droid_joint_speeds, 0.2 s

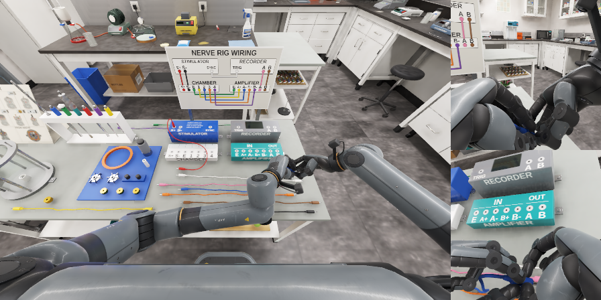R joints -13 66 -3 123 87 -61 51, 424 -261 130, -32 73 -60, 84 -7 -54, 0, tips 17 35 107, 25 56 109, 6 45 64, -14 42 56. L joints 27 9 -74 100 -22 -52 103, 423 -249 152, 11 -67 -73, -97 9 -23, 1, tips 16 -39 123, 24 -56 124, 6 -57 124, -13 -41 59. Torso joints 715. Base. Head 0 52. Camera 125 0 662, 62 0 -79, 0 -100 0

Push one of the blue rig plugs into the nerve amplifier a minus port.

[0.00, 0.00, 0.00, 0.00, 0.00, 0.00, 0.00, 1.00, 0.000, 0.000, 0.000, 0.000, 0.000, 0.000, 0.000, 0.000, 0.000, 0.000, 0.000, 0.000, 0.00, 0.00, 0.00, 0.00, 0.00, 0.00, 0.00, 1.00, 0.000, 0.005, 0.003, 0.000, 0.000, 0.000, 0.000, 0.000, 0.000, 0.000, -0.003, -0.005, 0.000, 0.000, 0.000, 0.00, 0.00, 0.00]
